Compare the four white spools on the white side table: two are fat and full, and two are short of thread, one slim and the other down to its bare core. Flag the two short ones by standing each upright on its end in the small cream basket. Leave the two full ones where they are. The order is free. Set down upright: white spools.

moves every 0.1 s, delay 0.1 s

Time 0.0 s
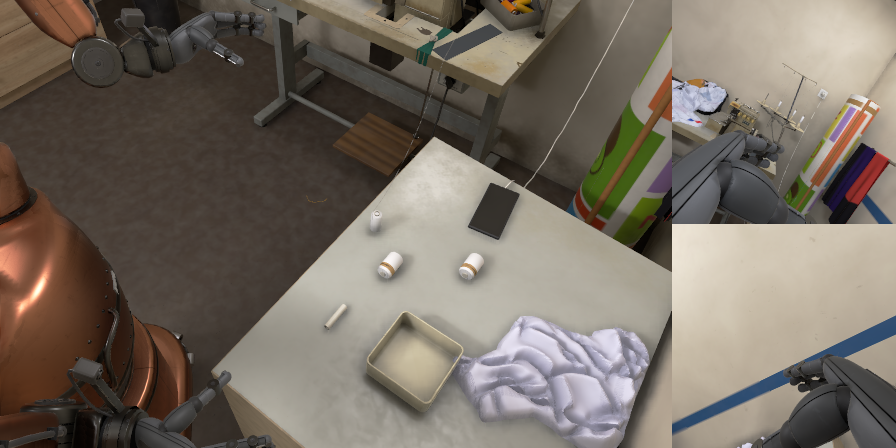C553 R473651300583508555556481419081t513490603i518589604m503590605r489590602e410586269 L468616426596511476475506403080t513510603i518411604m503411605r489410602e372558431

hold
R500502500 L500502500
R500509500e500509500 L500509500e500509500
R500517500e499517500 L500517500e499518500
R500523500e501523500 L500523500e501523500
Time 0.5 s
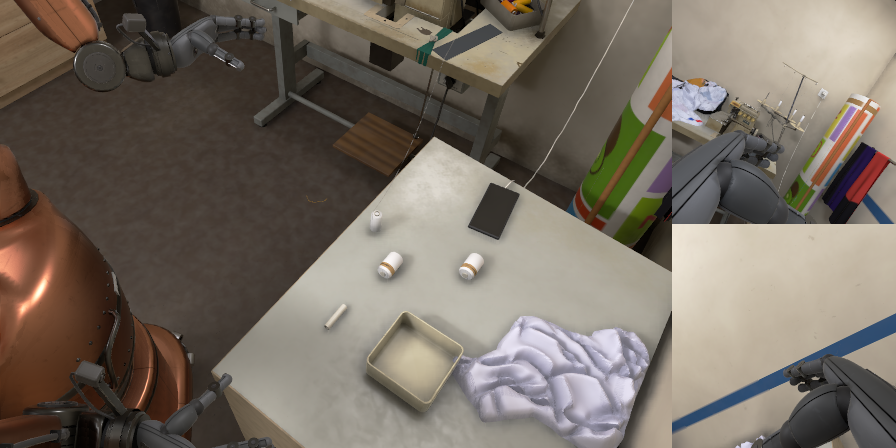C553 R473655300583508556556481419081t513490603i518589604m503590605r489590602e410590268 L468620426596511476475506403080t513510603i518411604m503411605r489410602e372562431

R500524500e503525499 L500524500e504522500
R500524500e503525499 L500525500e504522500
R500522500e501522499 L500522500e501521500
R499520500e500520500 L499520500e499521500
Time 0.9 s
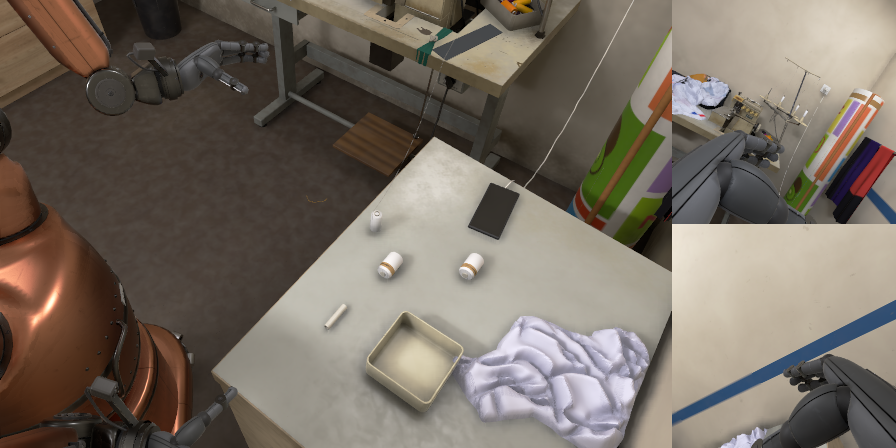C553 R473665300583508556556481419081t513490603i518589604m503590605r489590602e411598268 L468630426596511476475506403080t513510603i518411604m503411605r489410602e374569431

R499516500e497517501 L499516500e496520500
R500510500e495511502 L500510500e493516500
hold
hold
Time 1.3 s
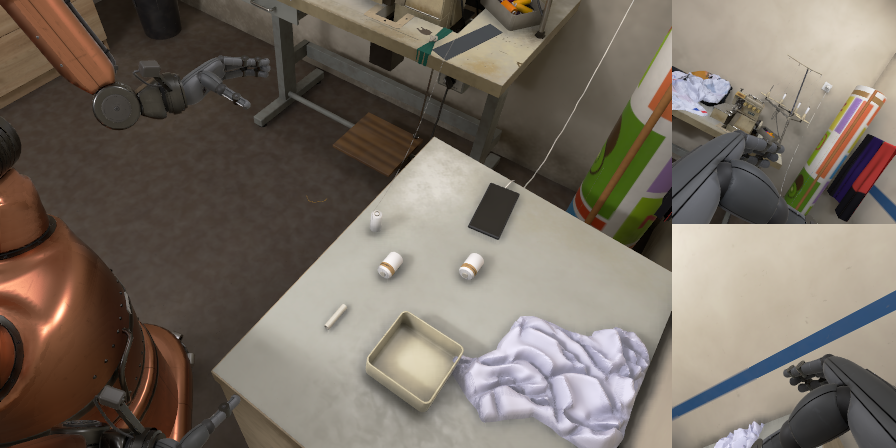C553 R473670300583508555556481419081t513490603i518589604m503590605r489590602e410605269 L468636426597511476475506403080t513510603i518411604m503411605r489410602e372578431

hold
hold
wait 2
Ri499500500m500490501r500495501
Ri497500500m500463490r500472498
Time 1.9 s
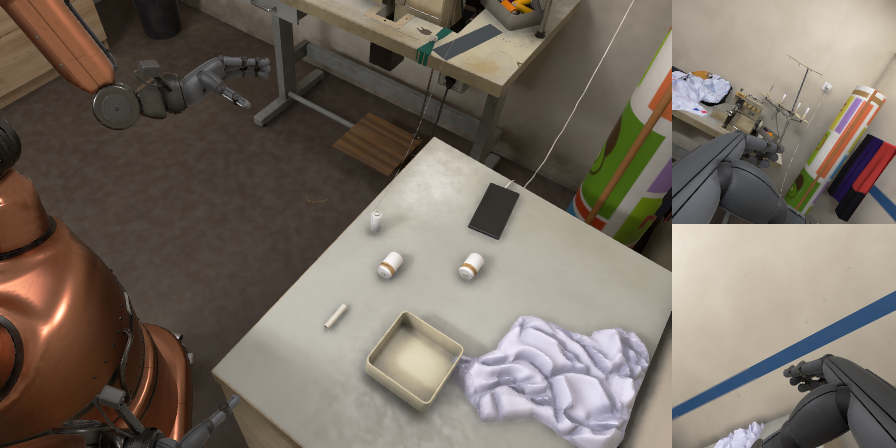C553 R473670300583508556556481419081t513490603i518589604m503589605r489590602e410605268 L468635426597511476475506403080t513510603i518411604m503411605r489410602e372578431

Ri496500500m501450470r501448478
Ri496500500m502461461r502452460
Rm502481469r501472457
hold
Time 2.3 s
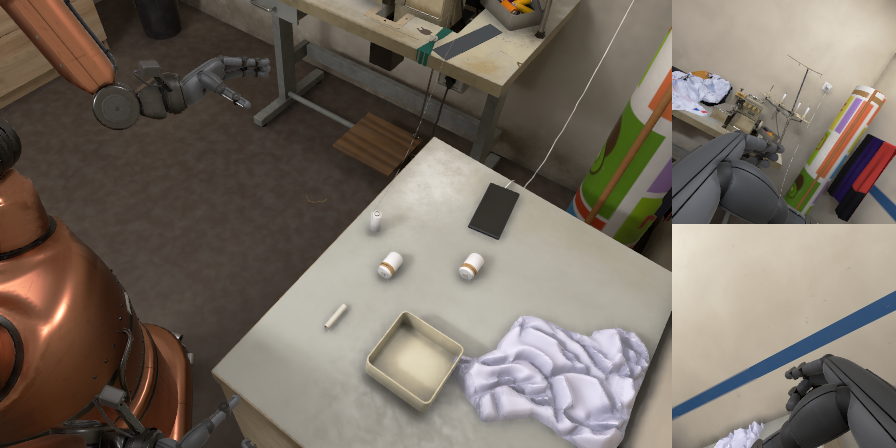C553 R473671300583508556556481419063t513490603i514589604m504541580r491541584e410605268 L468635426597511476475506403080t513510603i518411604m503411605r489410602e372578431

Rm500498494r501499489
Rm500499496r500500496
R502505507499499502500t500510501i500489501
R507516521496498507500t500512501i500488501m500500498r500500499
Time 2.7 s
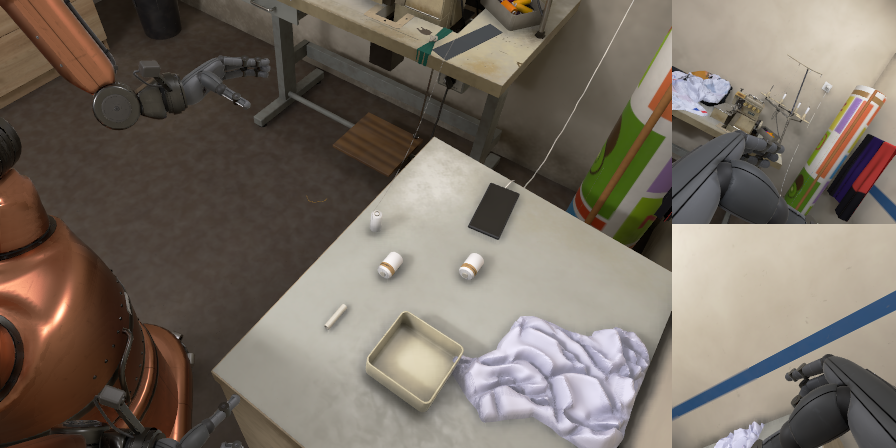C553 R473671301583508556556481419060t513490603i513588604m505536564r491534556e411606269 L468635426597511476475507403080t513510603i518411604m503411605r489410602e372578431

R512525533493497511500t500515501i500487501
R513528539492496513500t500512500i500490500
R513529540492496514500t500512500i500489500
R514529540492496514500t500512500i500490500
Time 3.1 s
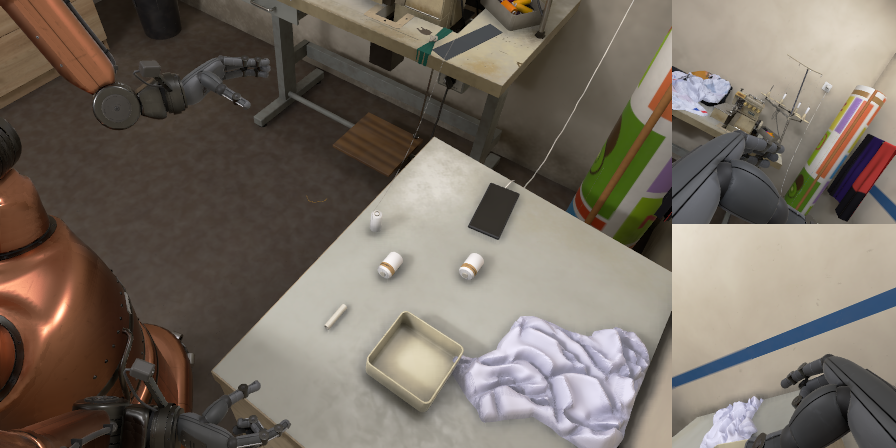C553 R477680313578524558562483423038t513504605i513573606m505537562r491534556e418609273 L468636426597511476475506403080t513510603i518411604m503411605r489410602e372578431

R514529539492496514500t500511500i500489500
R514529540492496514500t500509500i500495500
R514529540492496513500t500499500
R514529540492496514500t501507499i501489498m500500499r500500499
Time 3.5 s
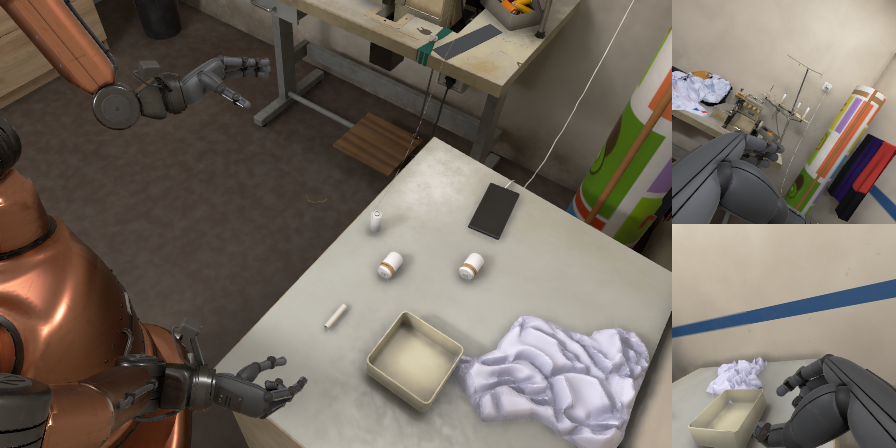C553 R484696332565549558570489430018t513518605i513561606m505537562r492534556e430614287 L468635426597511476475506403080t513510603i518411604m503411605r489410602e372578431

R514529540492496514500t500502500i500497500m500500501
R514528540492496514500t501509498i501491498m500500499
R514527538493496513500t499500500i499503500m500500501
R512524533494497511500i499503500r500500501
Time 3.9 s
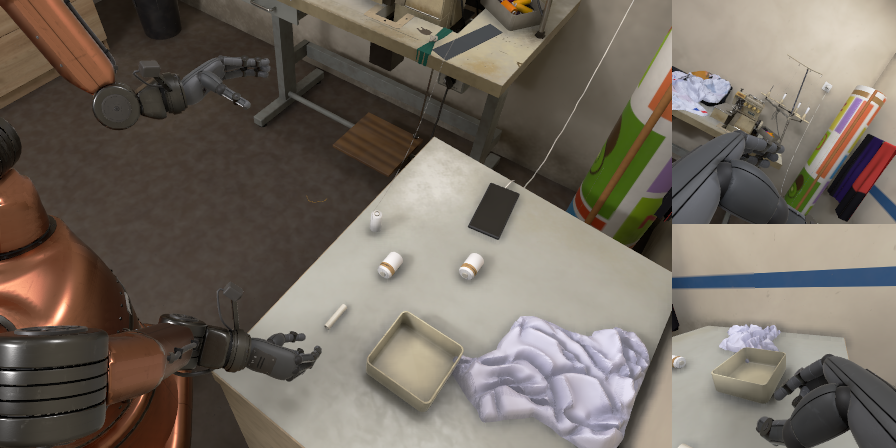C553 R490709350550567555576496435010t513523604i514554605m505536562r492534555e437619301 L468635426597511476475506403080t513510603i518411604m503411605r489410602e372578431

R508517523495498508500t499497501
R503507511
hold
hold
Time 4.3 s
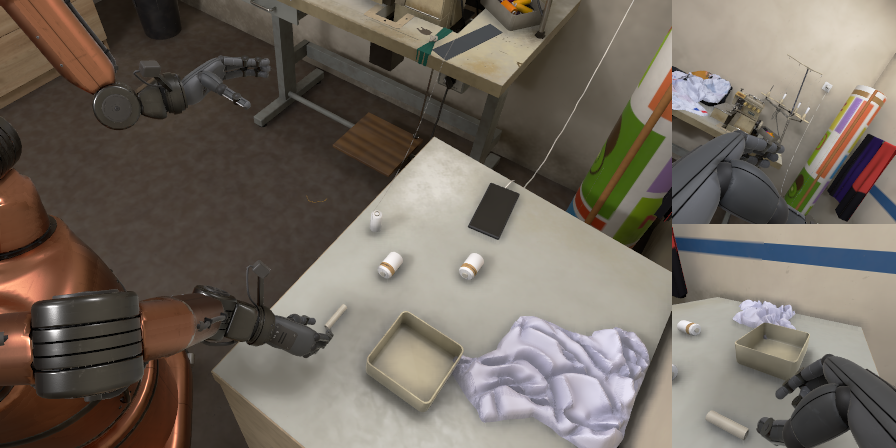C553 R493716358542574552578500438015t512520605i513558605m505536563r492534556e439621307 L468636426597511476475506403080t513510603i518411604m503411605r489410602e372578431

hold
hold
R505510509
R508520518
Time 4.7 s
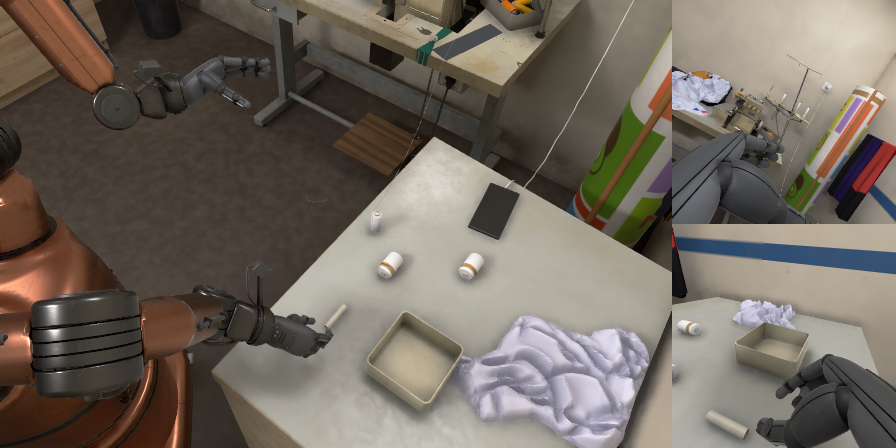C553 R493717359542574552578500438015t512520605i513558605m505536563r492534556e440623308 L468635426597511476475507403080t513510603i518411604m503411605r489410602e372578431

R508522519
R507519515
R505516511 L499499500
R504514507500499500500
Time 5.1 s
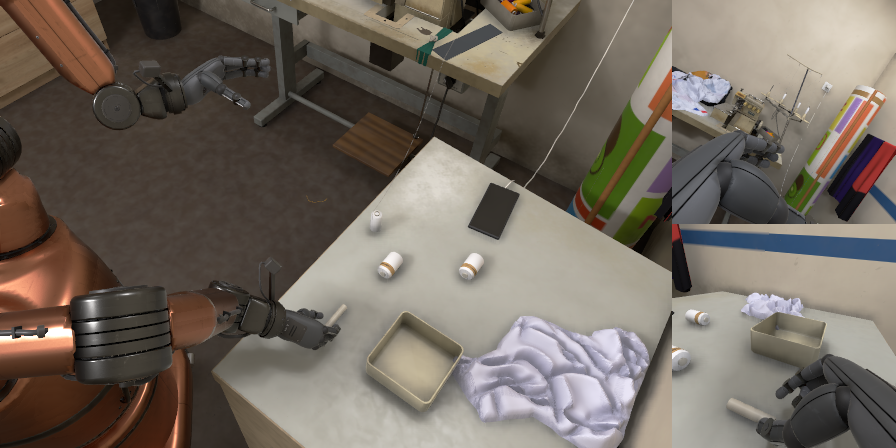C553 R496725366542574552578500438015t512520605i513558605m505536563r492534556e443630313 L468635426597511476475506403080t513510603i518411604m503411605r489410602e372578431

R503511504
R501508502
R501504501
hold
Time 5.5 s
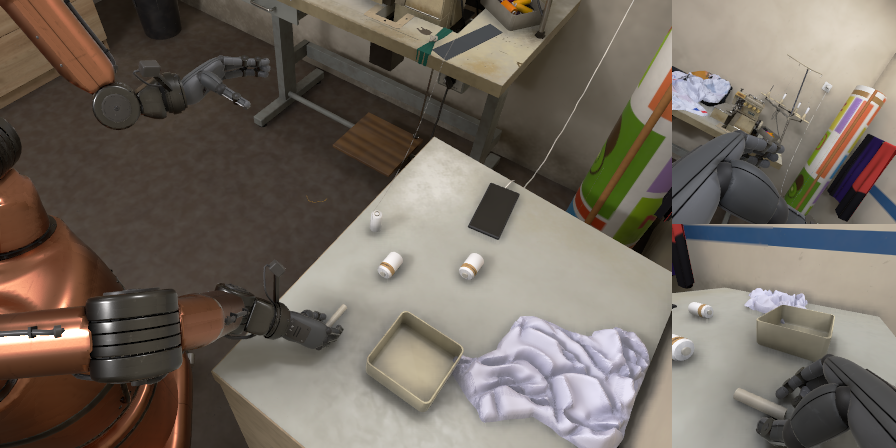C553 R497730367541574552579500438015t513520605i513558605m505536563r492534556e444635316 L468635427597511476475506403080t513510603i518411604m503411605r489410602e372578431

hold
Rt499506500i500496500
hold
Rt499506500i500496500
Rt499506500i500496500
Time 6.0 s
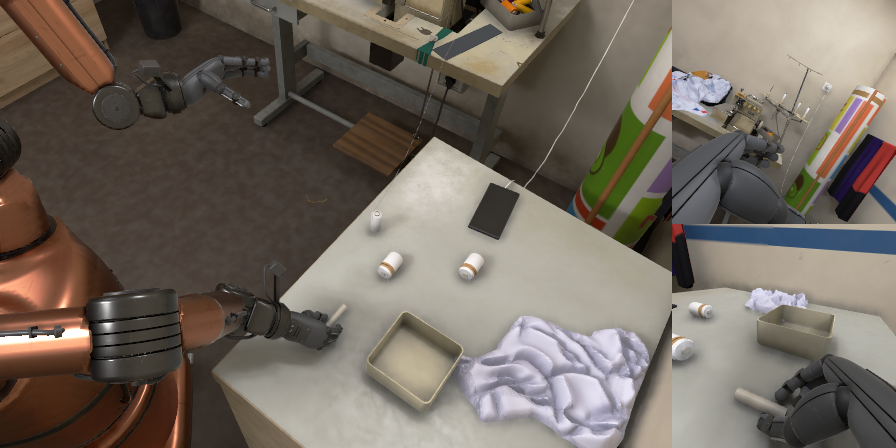C553 R497730367541574553579500438010t514524605i513555605m505536563r492534556e444635316 L468635427597511476475506403080t513510603i518411604m503411605r489410602e372578431

Ri500496500
Rt498506499i500496500
Rt498506499i500495500
Rt499506499i501495500
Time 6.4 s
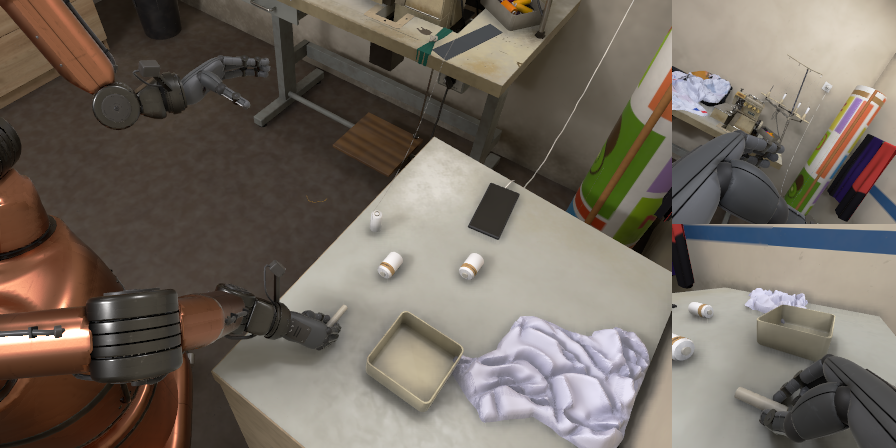C553 R498730367541574553579500438003t514529605i513552605m505536563r492534556e444635316 L468635427597511476475506403080t513510603i518411604m503411605r489410602e372578431

Rt499503499i500497499m500500499r500500499
Rt500507497i501492497m500500498r500500498
Rt500512495i502488495m500500497
Rt500513495r500500497
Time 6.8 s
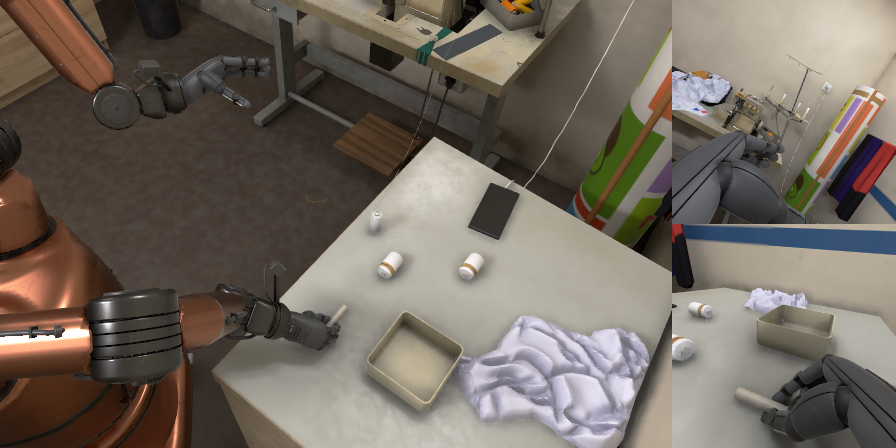C553 R498730367541574552579500438001t514530604i513550605m505537562r492534555e444635316 L468635427597511476475506403080t513510603i518411604m503411605r489410602e372578431

Rt500511497i501490497m500500497
Rt500507498i501494498r500500498
Rt500506498i501495498m500500497r500500498
Rt500507498i501493498r500500498
Rt500506498i501494498m500500497r500500498
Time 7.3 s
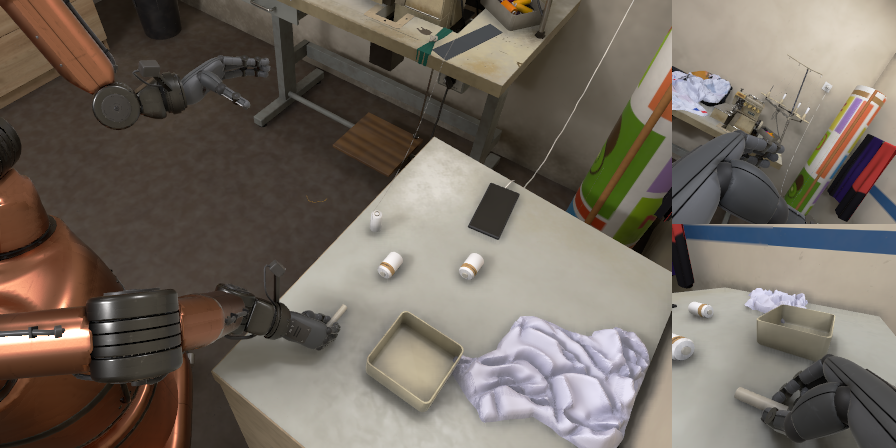C553 R497730367541574553579500438001t514530604i513550605m505537557r492534551e444635316 L468635427597511476475506403080t513510603i518411604m503411605r489410602e372578431

R500498500i501495499r500501498
R500488500499500500500t500507498i501494498m500500498
R502477499497499500500t500506499i501495499
R505472498492496501500
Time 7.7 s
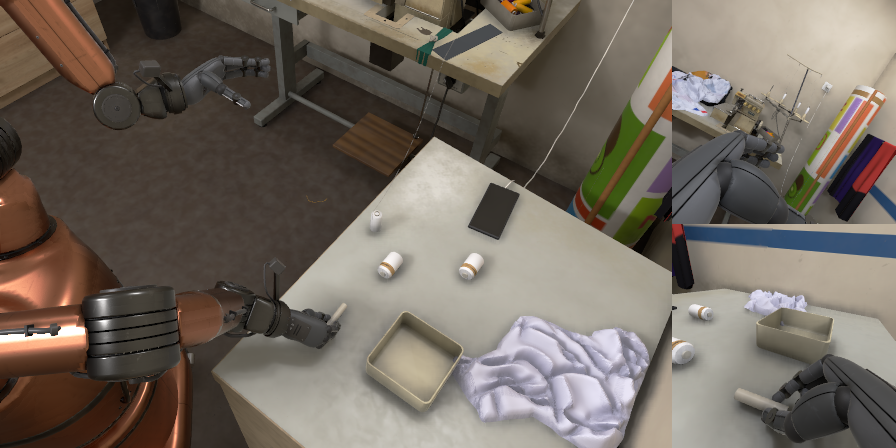C553 R498725367541576551579499439001t514530604i513550605m505537555r492535549e443631316 L468635427597511476475506403080t513510603i518411604m503411605r489410602e372578431

R509472496486493502500
R510476495484492503500
R510478494484492503500
R510480494484492502500
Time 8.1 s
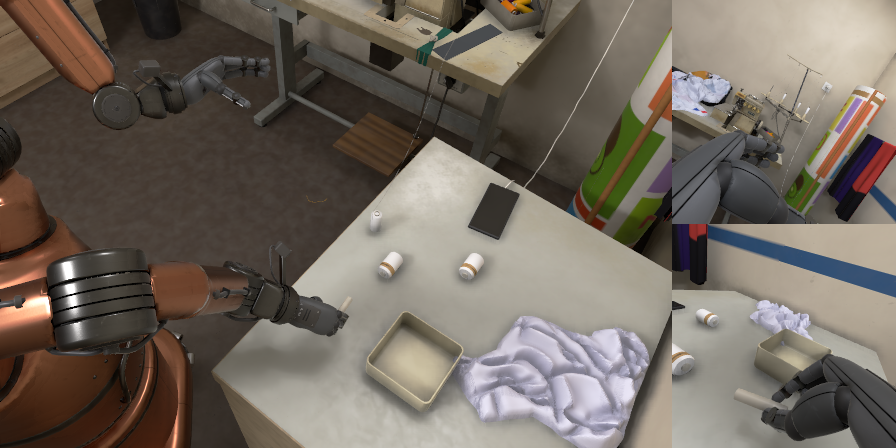C553 R501715364533587537586490449001t513530605i514551606m505537555r492535549e439618319 L468635427597511476475506403080t513510603i518411604m503411605r489410602e372578431

R510481495483492502500
R510483495483492502500
R511484494484492502500
R512486493484492502500
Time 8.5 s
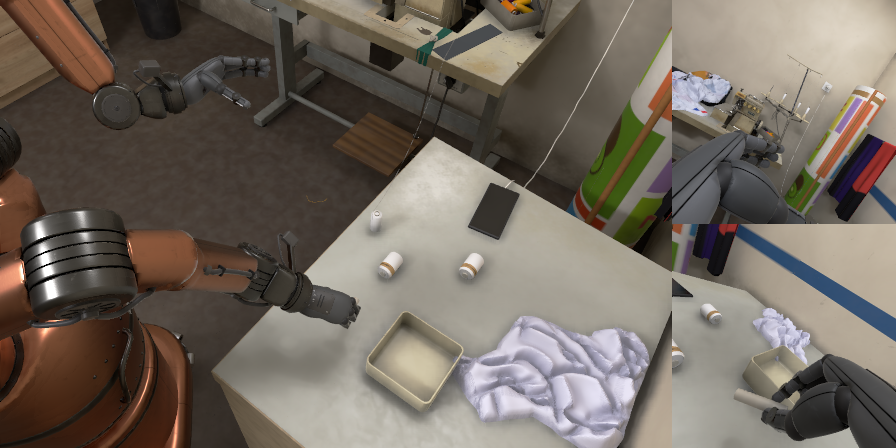C553 R506708361526595519591482464001t513530605i514551606m505537555r492535549e435611325 L468635427597511476475506403080t513510603i518411604m503411605r489410602e372578431

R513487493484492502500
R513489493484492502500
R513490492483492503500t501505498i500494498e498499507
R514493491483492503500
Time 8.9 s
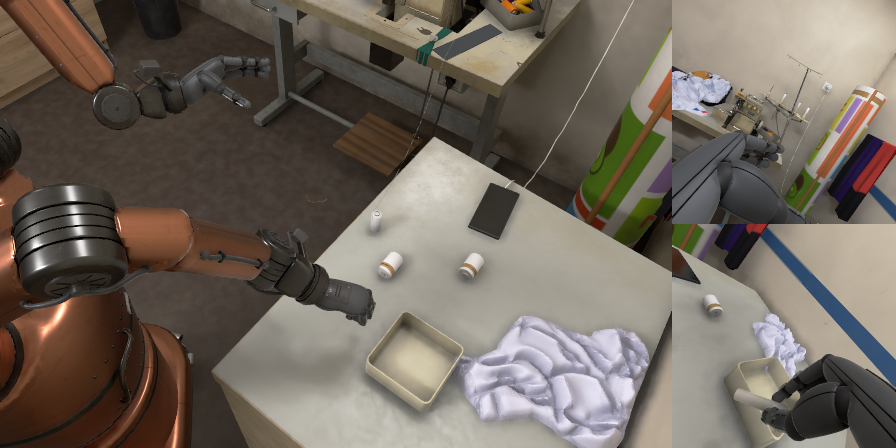C553 R511703357521598498596479480001t513530605i513551606m505537555r492535549e433609329 L468635427597511476475506403080t513510603i518411604m503411605r489410602e372578431

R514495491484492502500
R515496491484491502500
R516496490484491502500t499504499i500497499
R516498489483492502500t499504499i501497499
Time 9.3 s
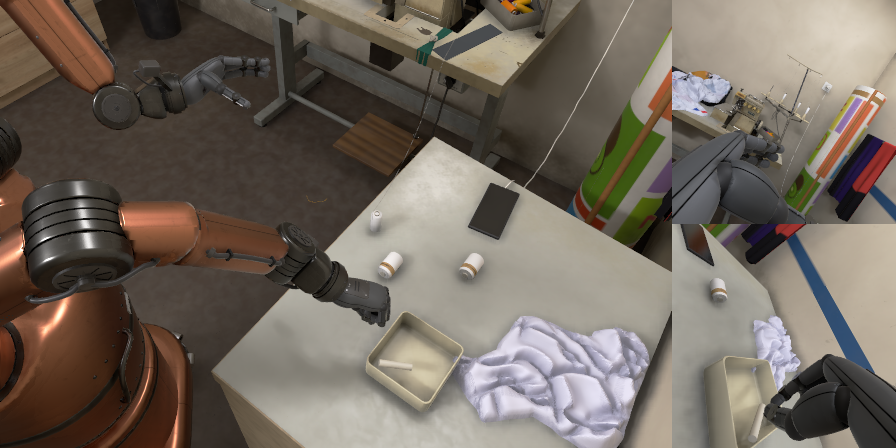C553 R518701352519595477598480498000t514534603i514545604m505537555r492535549e434612331 L468635427597511476475506403080t513510603i518411604m503411605r489410602e372578431

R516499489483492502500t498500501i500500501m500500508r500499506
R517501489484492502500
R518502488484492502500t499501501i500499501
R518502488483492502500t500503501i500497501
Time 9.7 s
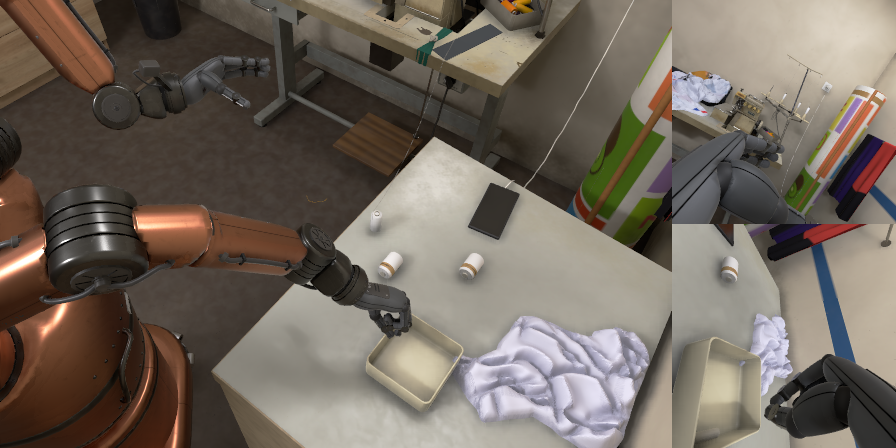C553 R526702347520588457598485514000t513534604i514546605m505537562r492534555e437618334 L468635427597511476475506403080t513510603i518411604m503411605r489410602e372578431

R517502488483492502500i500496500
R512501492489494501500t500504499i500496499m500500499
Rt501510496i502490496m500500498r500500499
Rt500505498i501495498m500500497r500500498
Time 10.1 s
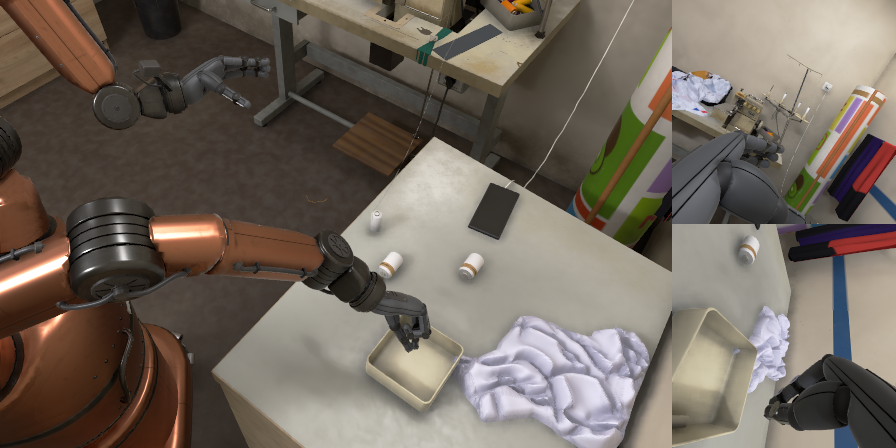C553 R531702343522580445596490525000t513535605i514545606m505537562r492534555e438622334 L468636427597511476475506403080t513510603i518411604m503411605r489410602e372578431

Rt500506498i501494498m500500497
R499506499500500501500t500504499i500496499
R496518498501500504500t500496500i499503500m500500501r500500501
R494525498502500506500t500487500i499512500m500500503r500500502
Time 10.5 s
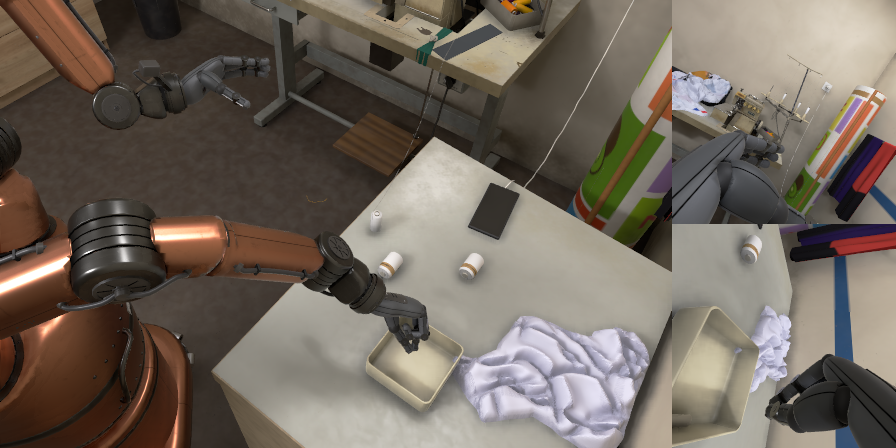C553 R530704343521581445597491525000t512536605i514545606m505537559r492534553e439623334 L468635427597511476475506403080t513510603i518411604m503411605r489410602e372578431

R494525498502501506500t500484500i499514500
R495522498501501505500t500487500
R496517498501500503500
R497512498501500502500
